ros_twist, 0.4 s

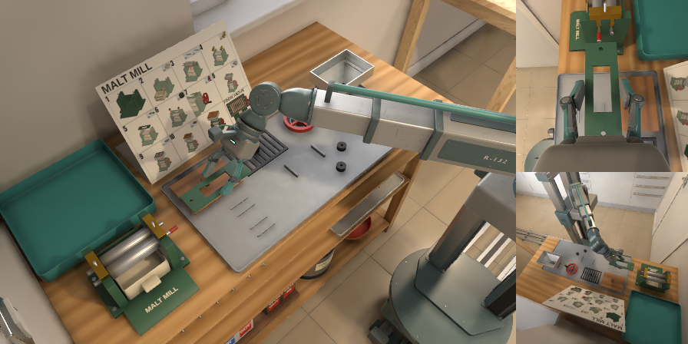R 601 -536 160, 69 1 -73, 1 -100 0, 57. Base. Camera 909 -20 970, -39 -46 -79, -76 65 -1

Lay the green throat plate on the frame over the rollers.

twist: {linear: {x: 0.258, y: -0.012, z: 0.040}, angular: {x: 0.00, y: 0.00, z: 0.00}}
gripper: {position: 0.048}
cmd_vel: {linear: {x: 0.000, y: 0.000}, angular: {z: 0.000}}
